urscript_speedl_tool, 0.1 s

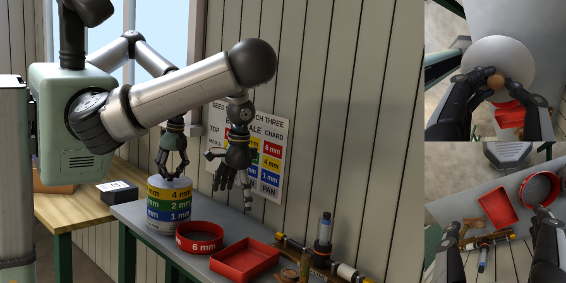R 90 480 1238, 0 100 0, -43 0 90, 126, tips 0 -75 145, 23 74 147, 0 74 147, -23 74 147. L -110 529 1527, -7 100 -1, 90 7 43, 26, tips 0 24 145, 23 -8 145, 0 -19 148, -23 -7 144. Base. Camera 720, 2 26 97, 100 -6 0

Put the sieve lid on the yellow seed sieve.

speedl(in_tool([0.000, 0.000, 0.000, 0.00, 0.00, 0.00]), a=5) # right
rq_move(0) # right
set_thumb([0.000, 0.000, 0.000]) # right
set_index([0.000, 0.000, 0.000]) # right
set_middle([0.000, 0.000, 0.000]) # right
set_ring([0.000, 0.000, 0.000]) # right
speedl(in_tool([0.000, 0.000, 0.000, 0.00, 0.00, 0.00]), a=5) # left
rq_move(196) # left
set_thumb([0.000, 0.018, 0.005]) # left
set_index([0.000, -0.013, 0.000]) # left
set_middle([0.000, -0.009, -0.003]) # left
set_ring([0.000, -0.017, 0.000]) # left
set_base([0.000, 0.000, 0.00])
